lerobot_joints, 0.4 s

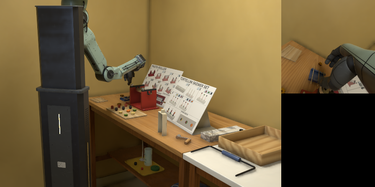R joints 27 27 78 48 -76 -60, 719 -130 1015, 25 18 -95, 79 53 31, 48, tips 26 24 148, 31 91 150, 8 91 150, -13 48 80. Torso joints 776. Base. Camera -1761 -803 1523, 95 22 -23, 23 -97 1
{"j1.pos": 27.2, "j2.pos": 26.7, "j3.pos": 77.8, "j4.pos": 48.0, "j5.pos": -76.5, "j6.pos": -60.5, "grip.pos": 42, "thumb_x.pos": 25.9, "thumb_y.pos": 23.5, "thumb_z.pos": 148.3, "index_x.pos": 30.8, "index_y.pos": 90.7, "index_z.pos": 149.9, "middle_x.pos": 8.3, "middle_y.pos": 90.6, "middle_z.pos": 150.0, "ring_x.pos": -13.3, "ring_y.pos": 48.4, "ring_z.pos": 79.9, "t1.pos": 776.4, "forward.pos": 0.0, "left.pos": 0.0, "turn_left.pos": 0.0}

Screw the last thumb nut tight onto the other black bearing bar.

{"j1.pos": 29.5, "j2.pos": 30.8, "j3.pos": 71.1, "j4.pos": 51.0, "j5.pos": -79.9, "j6.pos": -67.1, "grip.pos": 42, "thumb_x.pos": 14.7, "thumb_y.pos": 23.1, "thumb_z.pos": 148.1, "index_x.pos": 30.8, "index_y.pos": 90.7, "index_z.pos": 150.0, "middle_x.pos": 8.3, "middle_y.pos": 90.6, "middle_z.pos": 149.9, "ring_x.pos": -13.3, "ring_y.pos": 48.4, "ring_z.pos": 80.0, "t1.pos": 776.3, "forward.pos": 0.0, "left.pos": 0.0, "turn_left.pos": 0.0}
